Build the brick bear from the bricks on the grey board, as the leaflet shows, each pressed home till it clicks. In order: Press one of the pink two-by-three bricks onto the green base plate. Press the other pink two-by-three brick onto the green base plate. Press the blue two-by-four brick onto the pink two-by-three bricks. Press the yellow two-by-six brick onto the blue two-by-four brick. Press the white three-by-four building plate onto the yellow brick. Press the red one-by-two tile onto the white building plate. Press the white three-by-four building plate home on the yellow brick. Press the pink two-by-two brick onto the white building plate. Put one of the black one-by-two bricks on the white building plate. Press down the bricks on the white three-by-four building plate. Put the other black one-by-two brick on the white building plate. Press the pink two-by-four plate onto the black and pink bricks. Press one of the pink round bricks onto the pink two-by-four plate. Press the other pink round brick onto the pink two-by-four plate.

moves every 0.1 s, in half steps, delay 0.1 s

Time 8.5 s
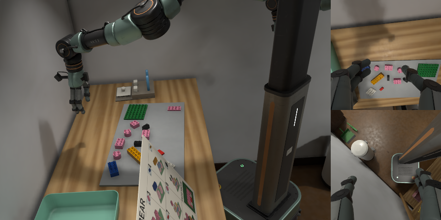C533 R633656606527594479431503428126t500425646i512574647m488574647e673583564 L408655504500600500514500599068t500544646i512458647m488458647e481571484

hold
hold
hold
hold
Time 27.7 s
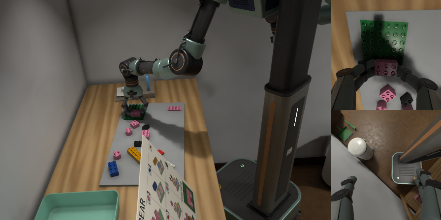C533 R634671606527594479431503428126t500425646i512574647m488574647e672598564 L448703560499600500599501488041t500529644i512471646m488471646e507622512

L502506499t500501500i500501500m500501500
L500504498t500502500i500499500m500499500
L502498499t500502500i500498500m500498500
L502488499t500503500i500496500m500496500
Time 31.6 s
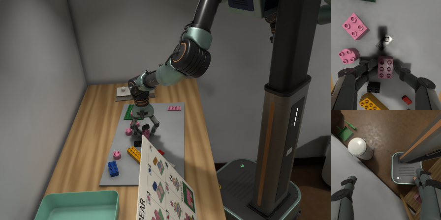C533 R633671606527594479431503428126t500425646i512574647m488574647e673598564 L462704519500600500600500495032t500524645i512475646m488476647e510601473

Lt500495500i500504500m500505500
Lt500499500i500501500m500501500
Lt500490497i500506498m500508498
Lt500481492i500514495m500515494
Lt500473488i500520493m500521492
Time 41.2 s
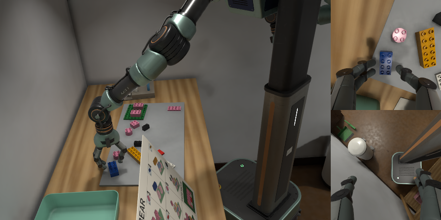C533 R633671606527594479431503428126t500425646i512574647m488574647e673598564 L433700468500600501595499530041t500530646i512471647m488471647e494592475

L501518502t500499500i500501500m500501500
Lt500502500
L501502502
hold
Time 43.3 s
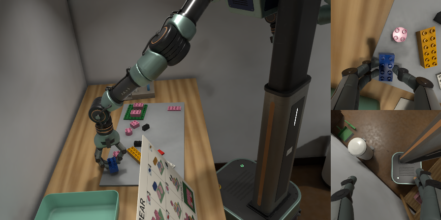C533 R633671606527594479431503428126t500425646i512574647m488574647e673598564 L434698468500600501595500530025t500522644i512480646m488480646e494589473

hold
R501498502
R501490502e498490500 L502488500e500490500
R502474500e499474498 L502472500e500474500
R502460500e499460498 L500456500e500460498
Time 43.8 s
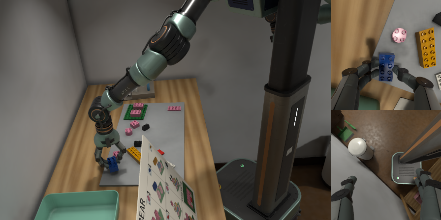C533 R633668606527594479431503428126t500425646i512574647m488574647e673596564 L434696468500600501595500530025t500522644i512480646m488480646e494586473

R501456502e499458498 L501454502e500456500
R501462502e498460500 L501460502e501464502
R501478502e498474500 L501476502e501480504
hold
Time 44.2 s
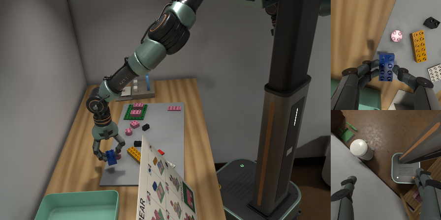C533 R634661606527594479431503428126t500425646i512574647m488574647e673588564 L434688468500600501595500530025t500522644i512480646m488480646e494579473

hold
hold
hold
L501496504
L503492519500502500500
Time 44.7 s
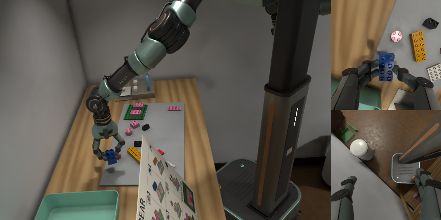C533 R633661606527594479431503428126t500425646i512574647m488574647e673588564 L434688468500600501595500530025t500522644i512480646m488480646e494579473

L507488539500504500500
L512488567500508500500
L515492593500512500500
L520496617500514500500
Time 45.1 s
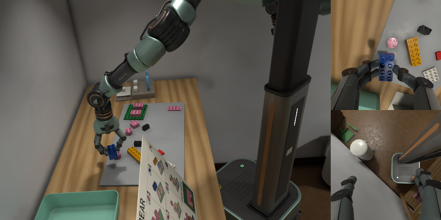C533 R633661606527594479431503428126t500425646i512574647m488574647e673588564 L435687478500600501597500526025t500522644i512480646m488480646e495576471

L521500629500516500500
L520502641500516500500t500476490i500520492
L520502641500516500500
L521504642500518500500
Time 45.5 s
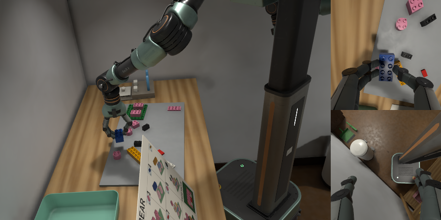C533 R634661606527594479431503428126t500425646i512574647m488574647e673588564 L439687505500600500599500515025t500522644i512480646m488480646e497586476

L522506640500518500500
L522508638500516500500
L522508640500516500500
L522510640500518500500
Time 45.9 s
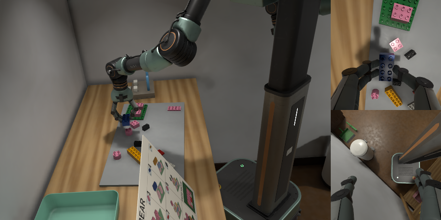C533 R633661606527594479431503428126t500425646i512574647m488574647e673588564 L443689535500600500600500502025t500522644i512480646m488480646e502603493

L520512631500516500500
L518512614500514500500
L515510595500512500500
L511510563500508500500
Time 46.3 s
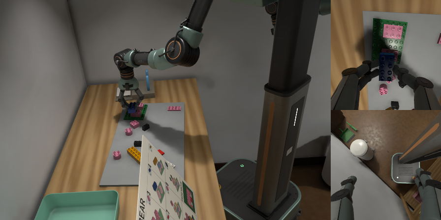C533 R633661606527594479431503428126t500425646i512574647m488574647e673588564 L446691561500600500600500491025t500522644i512480646m488480646e506612515

L507510539502504500500
L504506517
hold
hold
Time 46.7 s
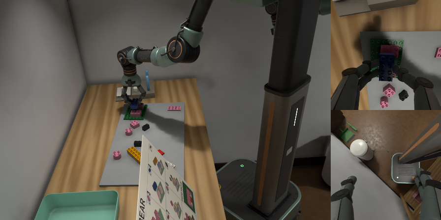C533 R633661606527594478431503428126t500425646i512574647m488574647e673588564 L447693568500600501599500488025t500522644i512480646m488480646e506613520

hold
hold
L502500499
L501500496
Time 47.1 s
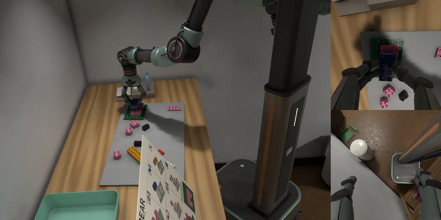C533 R633661606527594478431503428126t500425646i512574647m488574647e673588564 L447693568500600501599500488025t500522644i512480646m488480646e506613520

hold
hold
hold
L502504500498502500500
L500510500
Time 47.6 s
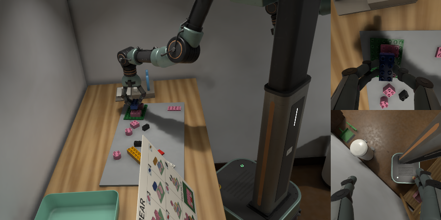C533 R633661606527594479431503428126t500425646i512574647m488574647e673588564 L447694568500600500599500488025t500522644i512480646m488480646e506613520

L500510500500502500500
L500508500
L500508500
L500508500
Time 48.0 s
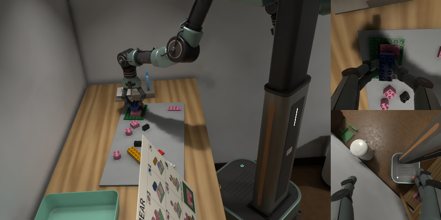C533 R633661606527594478431503428126t500425646i512574647m488574647e673588564 L447696568501600500599500487025t500523644i512480646m488480646e506613521

L502506500
hold
hold
L502502500500500500500
